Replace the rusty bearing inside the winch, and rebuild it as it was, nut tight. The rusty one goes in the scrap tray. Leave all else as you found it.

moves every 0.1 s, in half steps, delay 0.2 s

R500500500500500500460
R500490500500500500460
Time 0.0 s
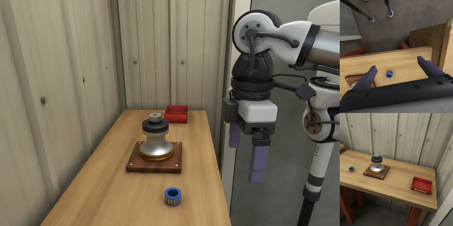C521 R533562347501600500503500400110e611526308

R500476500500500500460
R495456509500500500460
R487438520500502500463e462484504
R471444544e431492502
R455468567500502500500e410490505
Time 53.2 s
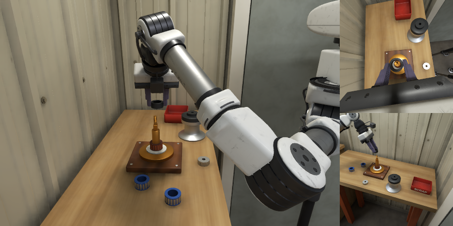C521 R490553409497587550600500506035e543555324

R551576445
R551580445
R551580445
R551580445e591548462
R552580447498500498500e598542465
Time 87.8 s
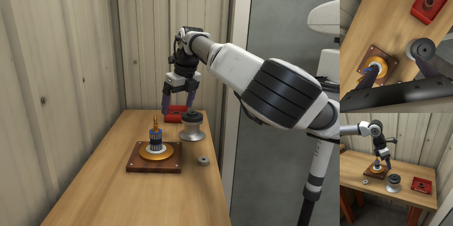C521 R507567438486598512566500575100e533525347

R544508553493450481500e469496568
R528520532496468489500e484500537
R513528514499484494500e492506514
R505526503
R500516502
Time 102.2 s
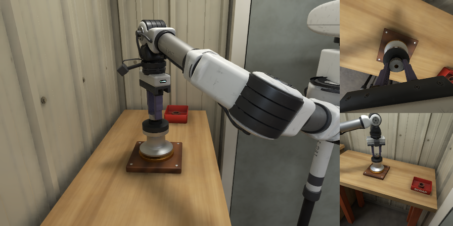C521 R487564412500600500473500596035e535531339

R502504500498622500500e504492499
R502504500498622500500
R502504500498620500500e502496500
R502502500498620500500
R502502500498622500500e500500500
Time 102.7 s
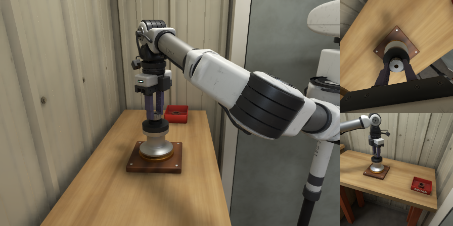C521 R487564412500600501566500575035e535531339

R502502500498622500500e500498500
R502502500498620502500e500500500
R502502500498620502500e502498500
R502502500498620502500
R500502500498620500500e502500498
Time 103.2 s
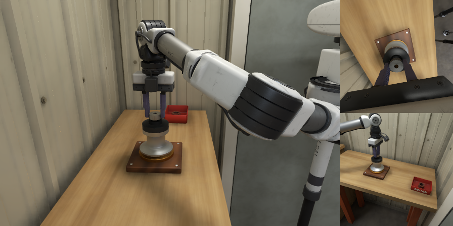C521 R487564412500600500593500464035e535530339

R500502500500620500500e500498500
R500502500500620500500e506488499
R500502500498620500500
R500502500498620500500e496508501
R500502502498614500500e500500500
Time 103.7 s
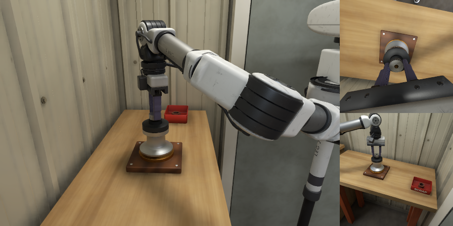C521 R487565412500600500521500402035e536530339

R500502502498590500500
R500502502500560500500
R500502502500532500500
hold
hold
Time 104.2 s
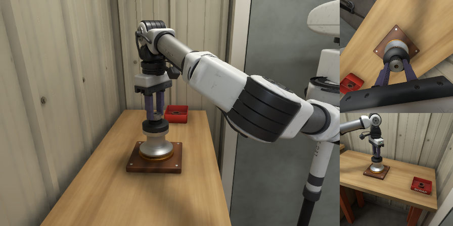C521 R487565412500600500435500424035e535532339

R500500500
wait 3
R500500502500496500510
R500502502500492500509
R500502502500478500500
R500502502500460500500
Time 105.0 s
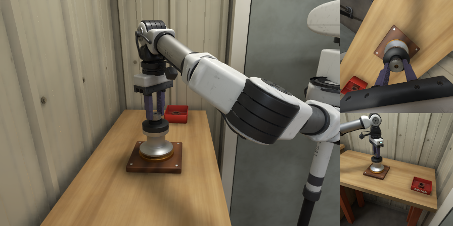C521 R487565412500600500435500424035e535532339

R500500500500426500500
R500498500500398500500
R500498500500384500500
R500500500502382500500
R500500500502382500500
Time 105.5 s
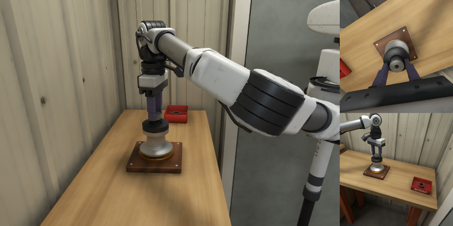C521 R487565412500600500491500400044e537526340

R500500500502382500500e510482500
R500500500500380500500e502498500
R500500500500380500500e500502498
R500500500502382500500e500500500
R500500500502382500500e502500498
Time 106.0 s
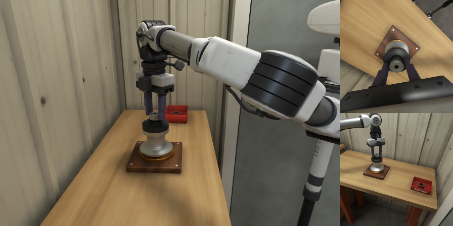C521 R487565412500600500585500447044e539522340

R500500498502382500500e500500500
R500500500500382500500e500498500
R500500500500380500500e496506501
R500500500502380500500e502498500
R500500498502382500500e500502500
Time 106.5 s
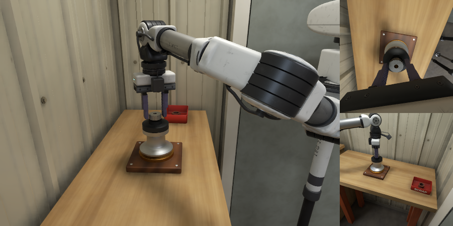C521 R487565412500600500591500541044e540522340

R500498498502382500500e502496500
R500500502502382500500e500500500
R500500500500380498500e500496502
R500500500500382498500e496506501
R500500500502382500500e502498500
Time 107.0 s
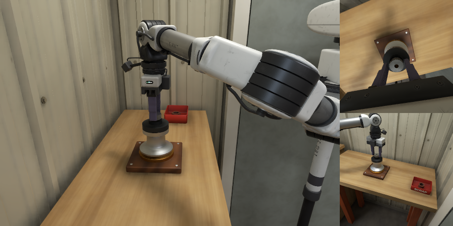C521 R487565411500600500504500600044e540522339

R500500500502382500500e500504498
R500500500500380500500e502494502
R500500500500380500500e498502500
R500500500500386500500
R500500500502412500500
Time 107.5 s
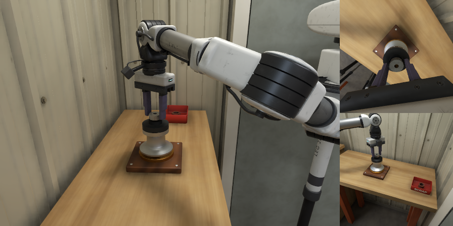C521 R487565412500600500408500539044e540522339

R500500500502440500500e509484503
R500500500500470500500
R500500500500490500500
hold
hold
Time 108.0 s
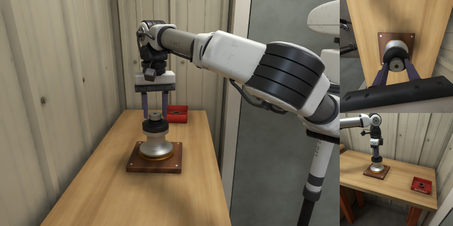C521 R487565411500600500402500481044e541519340

R500500500500504500460
R500500500500508500460
R500500500500522500460
R500500500500540500460
R502500500500574500500
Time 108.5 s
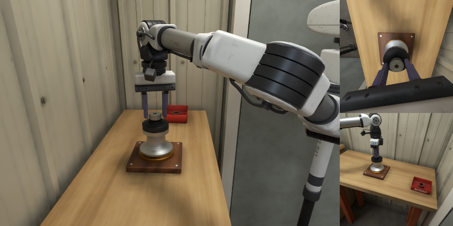C521 R487565411499600500401499485036e541519340

R502500500498602498500
R502500500498616500500
R502500500500620500500e479544497
R502502500500620500500
R502502500500620500500e492516499
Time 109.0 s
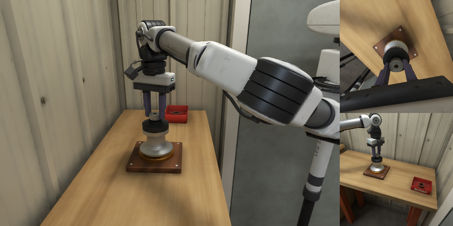C521 R487565411500600500421500562035e537528339

R502502500498620500500
R502502500498618500500e500500500
R502502500500618500500e502498500
R502502500500620500500e500502500
R502502500498620500500e500500500
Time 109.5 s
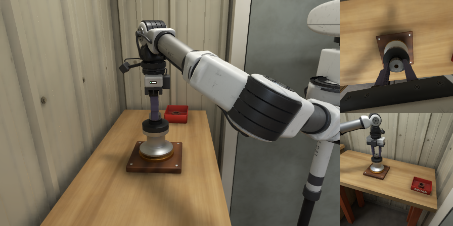C521 R487565412500600500508500600035e535531339

R502502500498620500500e500498500
R502502500498620500500e502496500
R502502500498620500500
R502502500498618500500e502496500
R502502500498618500500
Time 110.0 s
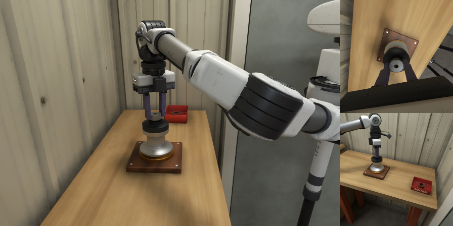C521 R487565412500600500596500528035e535531339

R502502500498620500500e504494499
R502502500500620500500e502498500
R502502500500618500500e502500498
R500502500500618500500e500502498
R500502500500620500500e498508498
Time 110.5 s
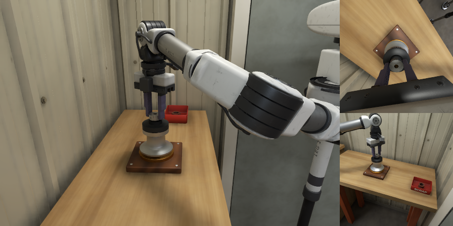C521 R487565412500600500576500435035e535530339

R500502500500620500500e502502498
R500502500500620500500
R500502500500614502500e492516501
R500502502500590502500e496508501
R500502502500560500500e506488499
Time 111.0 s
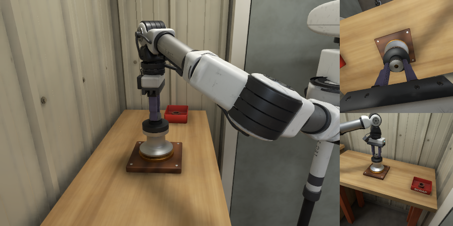C521 R487565412501600500466500406035e534533339

R500502502500530500500
hold
hold
R500500500
hold
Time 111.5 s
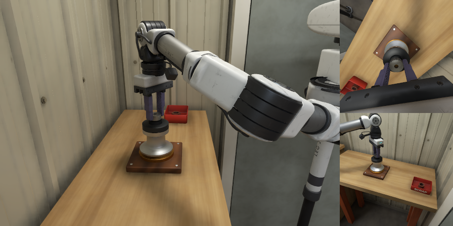C521 R487565412500600500434500425035e535531339

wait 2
R500502502500498500510
R500502502500492500509
R500502502500478500500
R500502502500460500500
R500502502500426500500
R500500500500396500500
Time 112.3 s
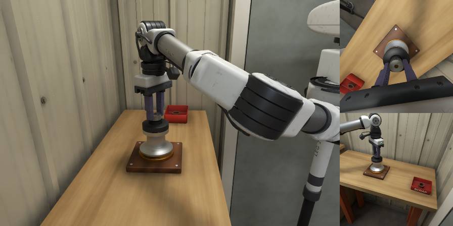C521 R487565412500600500447500415045e536530339

R500498498500384500500
R500498500502382500500
R500500500502382500500e510482500
R500500500500382500500e506488501
R500500500500382500500e500500500
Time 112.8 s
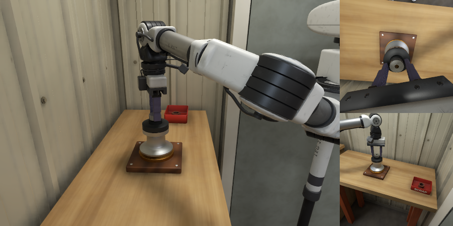C521 R487565412500600500535500406044e539523340

R500500500502380500500e500502498
R500500500502380500500e498506498
R500500498502382500500e502498500
R500500500500382500500e500500500
R500500500500380498500e502494502
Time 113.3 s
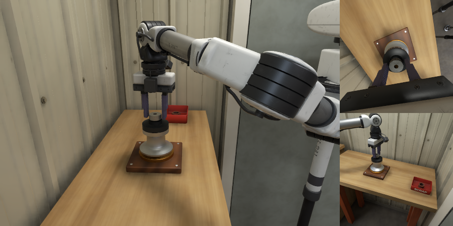C521 R487565412500600500600500499044e540522340

R500500500502382500500e500500500
R500500498502382500500e497508496
R500500500500382500500e500500500
R500500500500380500500e498500502
R500500500500380500500e502498500
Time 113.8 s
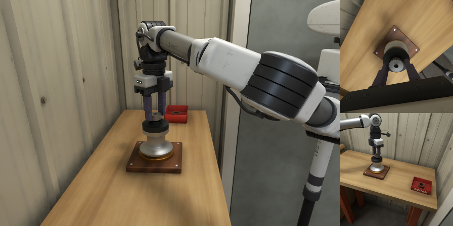C521 R487565411500600500556500583044e540522339

R500500500502382500500e500500500
R500500500502382500500e502496500
R500500500500382500500e498506498
R500500500500380498500e500498502
R500500500502380500500e498502500
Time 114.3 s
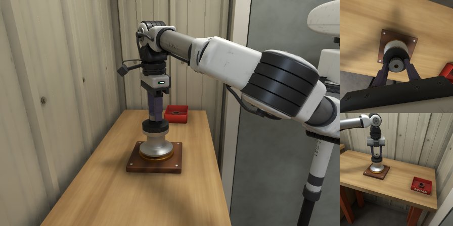C521 R487565411500600500442500582044e540522339

R500498500500382500500e504494499
R500500500500386500500
R500500500500410500500
R502498500500440500500e504494501
R500500500502470500500
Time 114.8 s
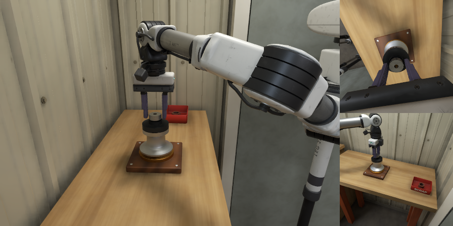C521 R487565411500600500400500494044e542518340

hold
hold
hold
R500500500500504500460
R500500500500508500460
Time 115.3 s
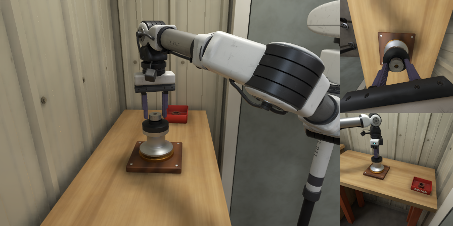C521 R487565411500600500402500481044e541519340

R500500500500522500460
R500500500498540500500
R502500500498572500465
R502500500500602500500
R502502500500616500500e477546496
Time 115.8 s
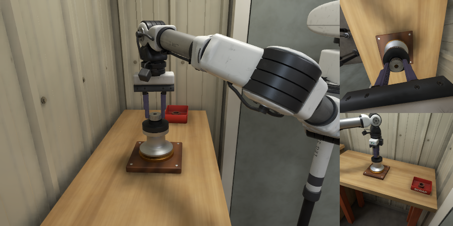C521 R487565411500600500401500513035e540522340

R502502500500618500500
R502502500500620500500
R502502500498620500500e494510501
R502502500498620500500
R502502500498618500500e504494499
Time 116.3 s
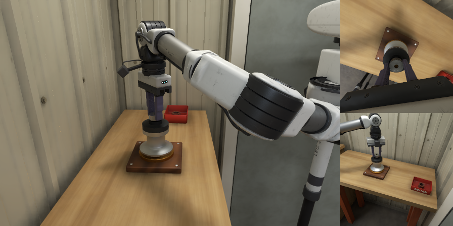C521 R487565412500600500455500589035e536530339

R502502500498618498500
R502502500498618498500e500496502
R502502500498620500500e502496500
R502502500500620500500e500504498
R502502500498620500500e500500500
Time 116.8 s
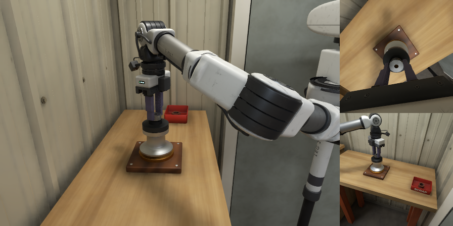C521 R487565412500600500559500581035e535531339

R502502500498618500500
R502502500498618500500e502496500
R502502500500620500500
R502502500500620500500e502496500
R502502500500620500500e502498500
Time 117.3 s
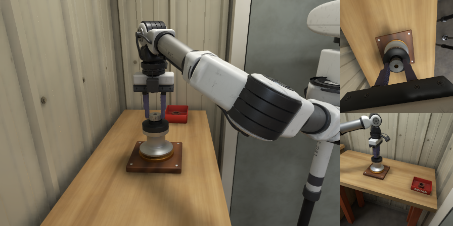C521 R487565412500600500597500474035e535531339

R502502500500618500500e502498500
R500502500500618500500e500500500
R500502500498618500500e500498500
R500502500498620500500e500498500
R500502500500620500500
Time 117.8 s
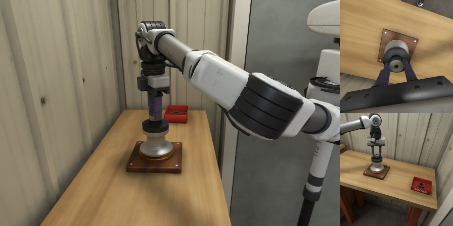C521 R487565412500600500531500405035e535530339

R500502500500614500500e492522499
R500502502500590500500e502498500
R500502502500560500500
R500502502500530500500e504492499
hold
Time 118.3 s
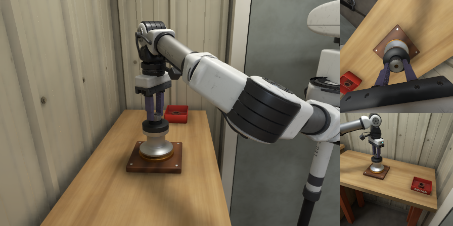C521 R487565412500600500438500422035e535532339

hold
R500500500
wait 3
R500502502500498500510
R500502502500492500509
R500502502500478500500
R500502502500460500500
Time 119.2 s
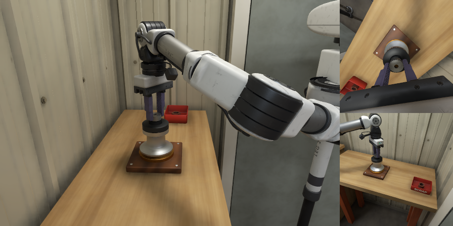C521 R487565411501600500435500424035e535531339

R500502500500428500500
R500500500500398500500
R500498500500384500500
R500498500500380500500
R500500498500380500500e508484501
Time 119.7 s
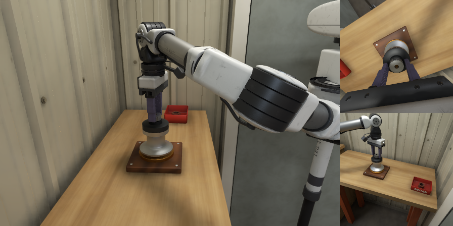C521 R487565412500600500481500402044e537527339

R500500498500382500500e504496499
R500500500502382500500e500502498
R500500500502382500500e502498500
R500500500500382500500e500500500
R500500500500380500500e496506501
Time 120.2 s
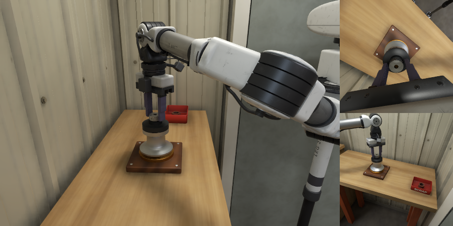C521 R487565412500600500585500447044e540522340

R500500502500380500500e498502500
R500500500500382500500e500500500
R500500500500382500500e502496500
R500500500502382500500e502500498
R500500498502380500500e504498497
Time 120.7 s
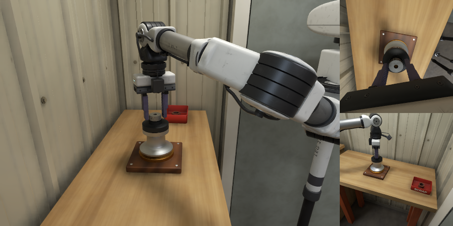C521 R487565412500600499591500542044e539522340

R500500498500380500500e498506498
R500500500500382500500e500498502
R500500502500382500500e498502500
R500500500500380500500e502494502
R500500500500382500500e500500500
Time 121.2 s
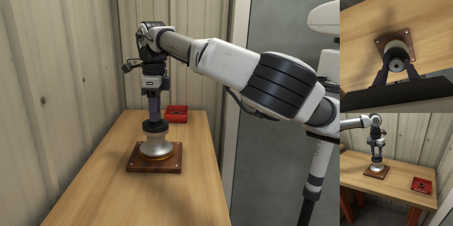C521 R487565411500600500493500600044e540522340

R500500500500382500500e502500500
R500498500500382500500e498506498
R500498500500380500500
R500500500502386500500e506488501
R500500500500410500500e500504498
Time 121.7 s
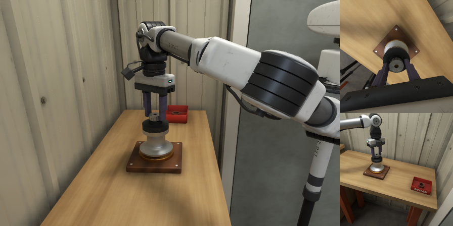C521 R487565411500600499413500549044e540522340

R500502500500440500500
R500500500500470500500
hold
hold
hold
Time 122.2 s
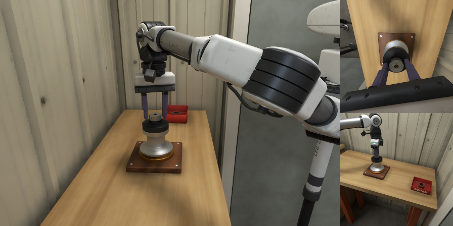C521 R487565411500600500402500481044e540520340

R500500500500504500460
R500500500500508500460
R500500500500522500460
R500500500500540500500
R500500500500572500500
R500502502500602500490e479540497
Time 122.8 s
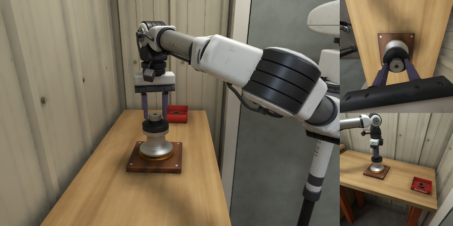C521 R487565411500600500400500492037e540522339

R502502502500616500490
R502502502500620500490
R502502502500620500500e494516499
R502502502500620500500
R502502500500620500500e498504500
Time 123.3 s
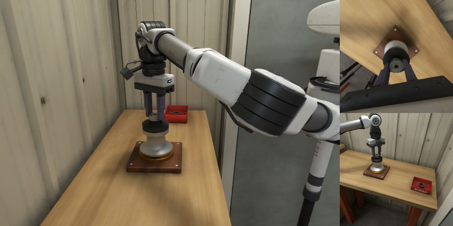C521 R487565411500600500437500577035e536530339

R502502500500620500500e502496500
R504502499498620500500
R504502499498620500500e502500498
R504502499500620500500
R502502500498618500500e504494499
